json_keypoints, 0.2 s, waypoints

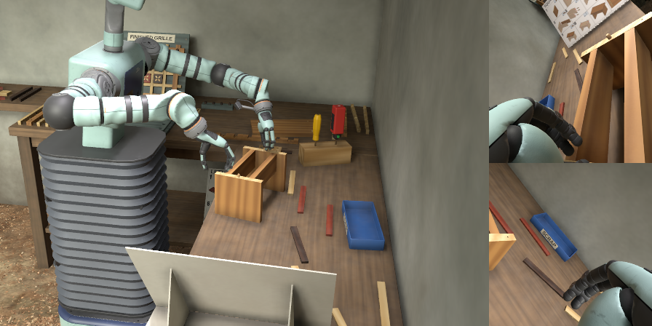R 467 -402 253, 1 1 -100, 99 17 1, 44, tips 13 11 104, 17 67 106, 4 68 105. L 562 -16 164, 4 -6 -100, -50 86 -7, 15, tips 12 -27 103, 18 -55 105, 4 -54 105. Base. Camera 745 -1772 893, -13 90 -41, 99 15 2
{"right": {"points": [466.7, -402.4, 372.6, 435.7, -407.0, 252.3, 499.1, -396.3, 252.8], "thumb": [12.7, 10.6, 104.4], "index": [17.4, 67.3, 105.6], "middle": [3.9, 67.8, 105.4]}, "left": {"points": [556.5, -8.4, 283.7, 553.1, -0.6, 162.8, 570.3, -30.7, 165.3], "thumb": [12.2, -27.3, 103.3], "index": [18.0, -54.8, 105.1], "middle": [3.7, -54.5, 105.0]}, "base": [0.0, 0.0, 0.000]}

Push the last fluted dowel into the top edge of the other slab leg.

{"right": {"points": [488.3, -381.2, 381.3, 457.1, -385.7, 261.1, 520.7, -375.1, 261.6], "thumb": [12.8, 10.7, 104.4], "index": [17.5, 67.4, 105.6]}, "left": {"points": [559.3, -9.5, 298.4, 553.5, 2.1, 177.0, 575.9, -36.8, 180.5], "thumb": [14.1, -17.3, 106.2], "middle": [3.3, -55.2, 105.2]}}
